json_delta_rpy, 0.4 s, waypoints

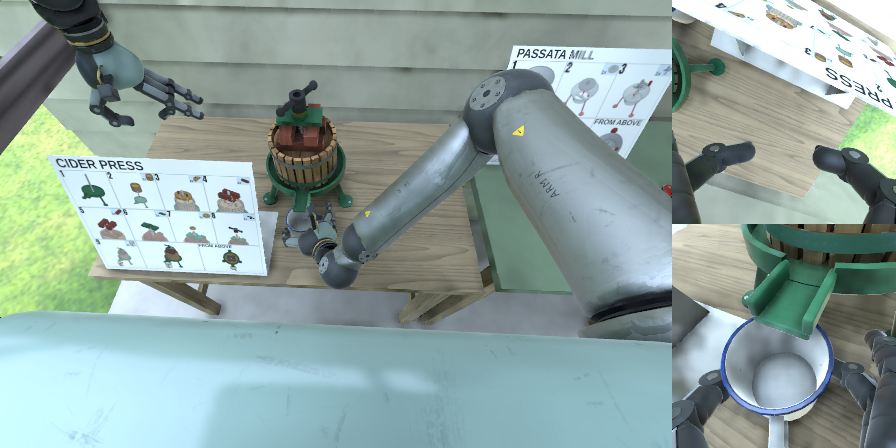R 464 105 48, 71 42 -57, 50 -87 -2, 73, tips 0 -49 145, 23 78 145, 0 41 146, -23 78 145. L 550 405 301, -3 1 -100, -35 94 2, 46, tips 0 33 129, 23 -101 131, 0 -31 130, -23 -103 129. Base. Camera 120 5 696, 48 2 -88, 5 -100 0

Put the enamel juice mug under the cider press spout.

{"right": {"position": {"x": -0.2, "y": 0.0, "z": -1.0}, "rotation": {"roll": 0.0, "pitch": 0.1, "yaw": 0.0}, "grip": 0.63, "thumb": {"thumb_x": 0.0, "thumb_y": -3.9, "thumb_z": 0.9}, "middle": {"middle_x": 0.0, "middle_y": 4.3, "middle_z": 0.3}, "ring": {"ring_x": 0.0, "ring_y": 0.6, "ring_z": 0.0}}, "left": {"position": {"x": 0.0, "y": 0.1, "z": 0.0}, "thumb": {"thumb_x": 0.0, "thumb_y": -0.2, "thumb_z": 0.9}, "index": {"index_x": 0.0, "index_y": -2.9, "index_z": -2.9}, "middle": {"middle_x": 0.0, "middle_y": 0.0, "middle_z": -0.2}, "ring": {"ring_x": 0.0, "ring_y": 0.2, "ring_z": 0.3}}, "base": {"forward": 0.2, "left": 0.1, "turn_left": 0.0}}
